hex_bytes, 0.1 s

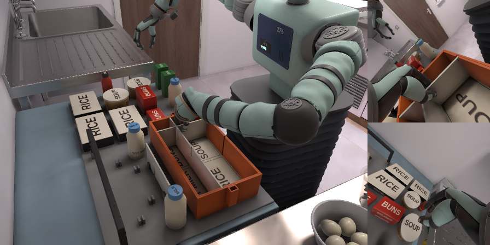R -142 399 1048, 0 100 0, -97 0 -25, 19, tips 13 24 105, 18 55 105, 3 55 105. L -1 570 759, 1 99 11, 38 9 -92, 2, tips 13 -32 104, 18 -46 106, 3 -46 105. Base. Camera 649, 0 59 81, 100 0 0

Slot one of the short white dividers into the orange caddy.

800800800800800800C228008008008008008008008008007FF7FC7F1800800800E208008388008037BC8028037BE802800800800
